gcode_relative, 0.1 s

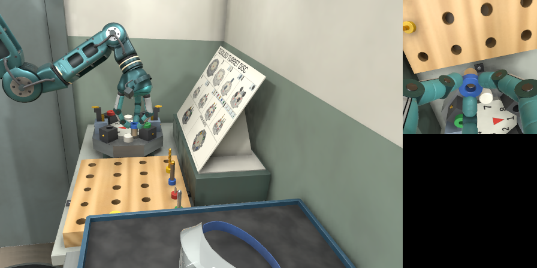R 468 89 1018, -4 0 -100, -87 50 4, 22, tips 0 -19 152, 18 10 152, -17 10 152. Base. Camera 636 -767 1387, 3 91 -42, 100 0 6

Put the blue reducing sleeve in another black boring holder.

G91 G1 X-18.7 Y19.6 Z-0.4 A-0.5 B-0.6 C0.0 S7.7
